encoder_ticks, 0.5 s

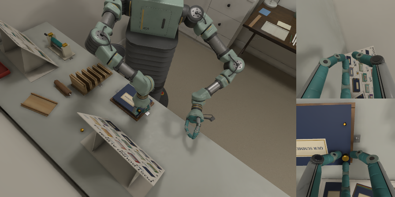R joints 95 8 -117 84 -103 76 -155, 514 -6 52, 0 -1 -100, 89 45 0, 26, tips 0 -21 147, 18 10 146, -19 11 147. L joints 55 54 -93 98 117 52 120, 643 285 89, 98 -17 -8, 11 16 98, 12, tips 0 27 147, 8 -4 147, -5 -3 145. Torso joints 363. Base. Camera 1060 -15 968, -57 4 -82, -10 99 12
3131,2135,713,3001,876,2912,286,26,0,-21,147,18,10,146,-19,11,147,2672,2665,994,3164,3375,2645,3418,12,0,27,147,8,-4,147,-5,-3,145,363,0,0,2048

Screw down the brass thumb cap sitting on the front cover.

3134,2134,710,3002,878,2909,238,26,0,-20,147,17,11,146,-18,11,147,2672,2665,994,3164,3375,2645,3418,10,0,27,147,7,-4,147,-4,-2,144,363,0,0,2048
